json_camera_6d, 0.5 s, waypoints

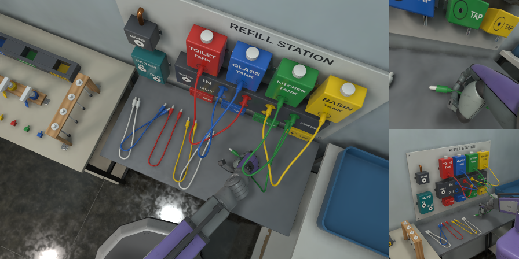R 180 111 1286, -21 -5 98, 82 -56 14, 0, tips 17 39 103, 19 55 103, 7 33 70, -8 29 65, -17 31 56. Base. Camera 2017, -1 -25 -97
{"arm": {"position": [0.180, 0.111, 1.286], "rotation": [-0.541, -0.826, -0.157, 0.816, -0.561, 0.142], "gripper": 0.000, "thumb": [0.017, 0.039, 0.103], "index": [0.019, 0.055, 0.103], "middle": [0.007, 0.033, 0.070], "ring": [-0.008, 0.029, 0.065], "little": [-0.017, 0.031, 0.056]}, "base": [0.000, 0.000, 0.000]}

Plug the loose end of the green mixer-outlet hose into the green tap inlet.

{"arm": {"position": [0.158, 0.104, 1.293], "rotation": [-0.657, -0.730, -0.191, 0.710, -0.683, 0.171], "gripper": 0.000, "thumb": [0.022, 0.065, 0.082], "index": [0.026, 0.032, 0.080], "middle": [0.007, 0.033, 0.070], "ring": [-0.008, 0.029, 0.063], "little": [-0.016, 0.031, 0.057]}, "base": [0.000, 0.000, 0.000]}
